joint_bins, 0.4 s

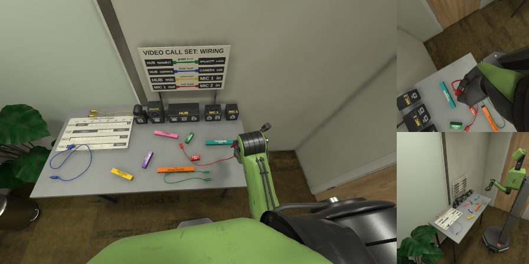R joints -6 7 126 -103 161, 424 -219 229, 78 14 -61, -54 -37 -76, 7, tips 15 36 125, 24 57 126, 6 58 126, -10 43 56. Torso joints 932. Base. Head -9 57. Camera 119 -11 845, 53 -8 -84, -15 -99 0

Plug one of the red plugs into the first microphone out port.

136 127 64 152 135 0 128 128 128 128 128 128 128 128 128 128 128 128 128 128 128 128 128 128
